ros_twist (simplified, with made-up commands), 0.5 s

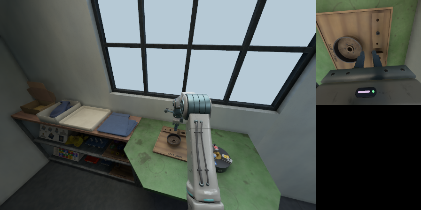R 646 -101 104, 0 0 -100, 90 -43 0, 23. Base. Camera 12 137 735, 84 -13 -53, -15 -99 0

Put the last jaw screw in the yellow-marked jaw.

twist: {linear: {x: 0.095, y: 0.054, z: -0.062}, angular: {x: 0.00, y: -0.01, z: -0.27}}
gripper: {position: 0.023}
cmd_vel: {linear: {x: 0.000, y: 0.000}, angular: {z: 0.000}}
